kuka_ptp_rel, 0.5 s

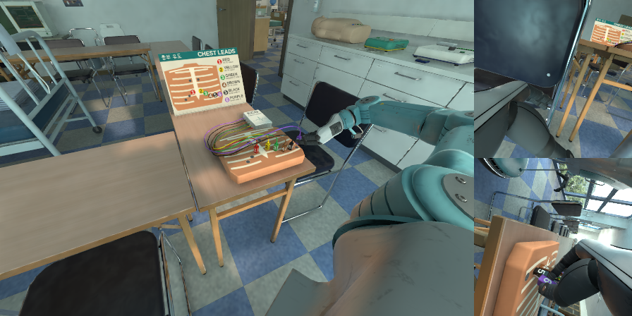R joints 117 109 -116 68 -21 81 8, 389 -613 802, 83 7 -56, -8 100 0, 1, tips 20 37 124, 16 60 125, 7 46 62. L joints -34 41 -29 114 23 13 46, 208 114 569, 6 -82 -56, -100 -7 -1, 96, tips 15 12 123, 21 -106 124, 4 -106 125. Torso joints 130. Base. Head -48 42. Camera 209 -62 1186, 50 -55 -67, -74 -67 0

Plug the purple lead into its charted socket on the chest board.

R: PTP_REL {A1 0.47, A2 -1.62, A3 -2.16, A4 -2.66, A5 1.50, A6 0.61, A7 -1.67}
R: GRIP(0.0)
R: SET_thumb({thumb_x -1.5, thumb_y -1.0, thumb_z -0.2})
R: SET_index({index_x 0.8, index_y -1.0, index_z -1.4})
